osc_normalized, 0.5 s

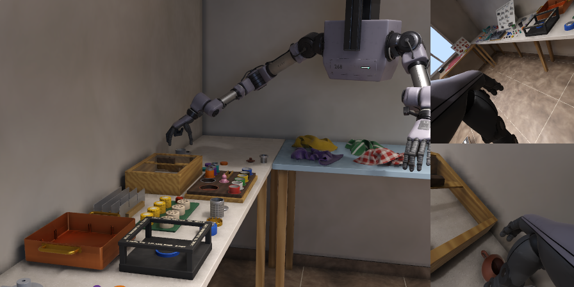R 374 -727 130, 0 0 -100, 66 -75 0, 87, tips 15 -4 124, 25 98 126, 5 98 125, -11 40 66, -27 37 59. L 592 425 246, 0 0 -100, -100 0 0, 96, tips 15 12 123, 26 -105 124, 5 -106 125, -16 -106 122, -40 -102 103. Base. Camera 2218 862 628, -78 -59 -20, -60 80 0

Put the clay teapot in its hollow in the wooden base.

[-0.092, -0.201, -0.338, 0.006, 0.001, -0.028, -0.81, 0.000, 0.000, 0.000, 0.000, 0.000, 0.000, 0.000, 0.000, 0.000, 0.000, 0.000, 0.000, 0.000, 0.000, 0.000, 0.000, 0.000, 0.000, 0.000, 0.000, 0.000, -1.00, 0.000, 0.000, 0.000, 0.000, 0.000, 0.000, 0.000, 0.000, 0.000, 0.000, 0.000, 0.000, 0.000, 0.000, 0.000, 0.000, 0.000, 0.000]
